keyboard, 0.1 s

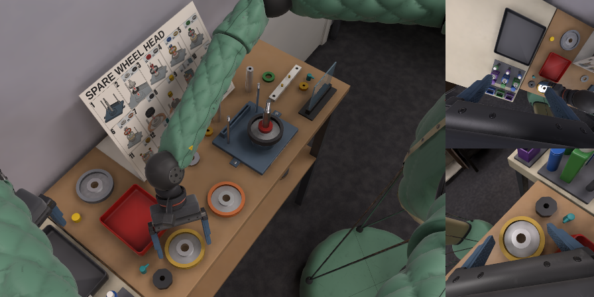R -105 1005 359, 16 83 -53, -96 0 -29, 109. L -331 717 251, 0 100 0, 47 0 88, 110. Camera 1903, -1 84 54, 100 1 0

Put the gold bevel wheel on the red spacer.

R> f6
